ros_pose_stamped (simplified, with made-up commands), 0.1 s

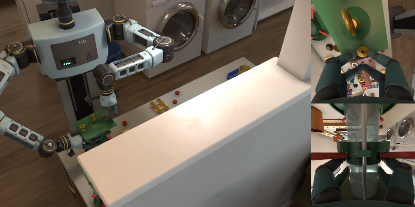R 414 -34 155, -17 95 -27, -99 -17 0, 67, tips 18 -41 130, 19 43 131, -19 39 131, -19 -37 131. L 407 45 240, 0 1 -100, -99 15 0, 16, tips 19 15 129, 19 -17 130, -19 -4 126, -19 5 126. Base. Camera 1428 -198 1343, -64 29 -71, 42 91 -2
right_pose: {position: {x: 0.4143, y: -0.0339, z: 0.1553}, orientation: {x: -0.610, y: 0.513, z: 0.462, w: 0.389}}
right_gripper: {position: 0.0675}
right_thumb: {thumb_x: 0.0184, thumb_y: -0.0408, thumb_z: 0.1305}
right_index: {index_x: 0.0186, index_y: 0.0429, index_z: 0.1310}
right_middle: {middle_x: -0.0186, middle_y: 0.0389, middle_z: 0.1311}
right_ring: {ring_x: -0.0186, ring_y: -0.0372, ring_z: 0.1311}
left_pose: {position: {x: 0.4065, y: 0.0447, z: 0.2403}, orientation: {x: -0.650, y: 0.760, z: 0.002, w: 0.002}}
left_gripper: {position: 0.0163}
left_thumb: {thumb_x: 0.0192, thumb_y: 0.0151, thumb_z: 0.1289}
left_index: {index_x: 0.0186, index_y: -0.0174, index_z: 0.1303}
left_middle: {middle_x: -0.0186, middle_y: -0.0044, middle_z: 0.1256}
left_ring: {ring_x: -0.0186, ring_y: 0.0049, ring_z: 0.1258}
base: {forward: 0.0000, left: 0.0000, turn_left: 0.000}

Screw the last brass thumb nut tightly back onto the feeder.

right_pose: {position: {x: 0.4137, y: -0.0303, z: 0.1547}, orientation: {x: -0.610, y: 0.510, z: 0.465, w: 0.389}}
right_gripper: {position: 0.0527}
right_thumb: {thumb_x: 0.0176, thumb_y: -0.0086, thumb_z: 0.1244}
right_index: {index_x: 0.0246, index_y: -0.0071, index_z: 0.1140}
right_middle: {middle_x: -0.0126, middle_y: -0.0081, middle_z: 0.1132}
right_ring: {ring_x: -0.0126, ring_y: 0.0077, ring_z: 0.1141}
left_pose: {position: {x: 0.4066, y: 0.0399, z: 0.2387}, orientation: {x: -0.637, y: 0.771, z: 0.000, w: 0.000}}
left_gripper: {position: 0.0020}
left_thumb: {thumb_x: 0.0188, thumb_y: -0.0135, thumb_z: 0.1126}
left_index: {index_x: 0.0176, index_y: 0.0293, index_z: 0.0933}
left_middle: {middle_x: -0.0186, middle_y: 0.0269, middle_z: 0.1000}
left_ring: {ring_x: -0.0186, ring_y: -0.0264, ring_z: 0.0993}
base: {forward: 0.0000, left: 0.0001, turn_left: 0.000}
